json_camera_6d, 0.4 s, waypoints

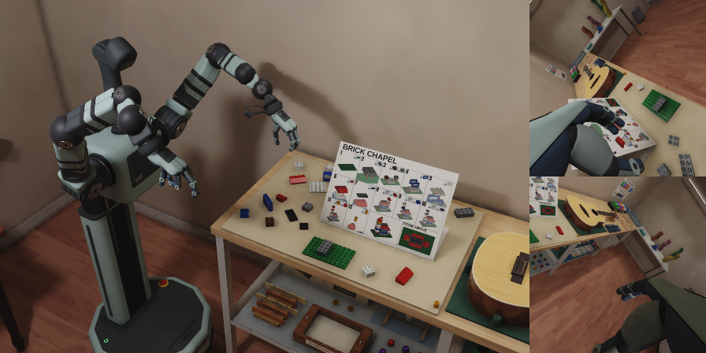R -216 28 1397, 2 82 58, 90 24 -37, 81, tips 13 -11 103, 20 89 104, 5 90 105, -9 34 55. L 68 -106 1877, 2 81 58, -82 -32 48, 45, tips 12 -10 104, 20 -68 105, 5 -68 105, -9 -34 55. Base. Camera 1335, -2 -81 -58
{"right": {"position": [-0.216, 0.028, 1.397], "rotation": [0.439, -0.525, 0.729, 0.898, 0.239, -0.369], "gripper": 0.081, "thumb": [0.013, -0.011, 0.103], "index": [0.020, 0.089, 0.104], "middle": [0.005, 0.090, 0.105], "ring": [-0.009, 0.034, 0.055]}, "left": {"position": [0.068, -0.106, 1.877], "rotation": [-0.577, 0.485, -0.657, -0.817, -0.321, 0.480], "gripper": 0.045, "thumb": [0.012, -0.010, 0.104], "index": [0.020, -0.068, 0.105], "middle": [0.005, -0.068, 0.105], "ring": [-0.009, -0.034, 0.055]}, "base": [0.000, 0.000, 0.000]}

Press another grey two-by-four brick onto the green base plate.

{"right": {"position": [-0.215, 0.028, 1.397], "rotation": [0.441, -0.524, 0.729, 0.897, 0.240, -0.371], "gripper": 0.081, "thumb": [0.013, -0.010, 0.103], "index": [0.020, 0.089, 0.104], "middle": [0.005, 0.090, 0.105], "ring": [-0.008, 0.034, 0.055]}, "left": {"position": [0.067, -0.107, 1.878], "rotation": [-0.575, 0.482, -0.661, -0.818, -0.321, 0.478], "gripper": 0.045, "thumb": [0.012, -0.010, 0.104], "index": [0.020, -0.068, 0.105], "middle": [0.005, -0.069, 0.105], "ring": [-0.009, -0.034, 0.055]}, "base": [0.045, -0.092, 0.197]}
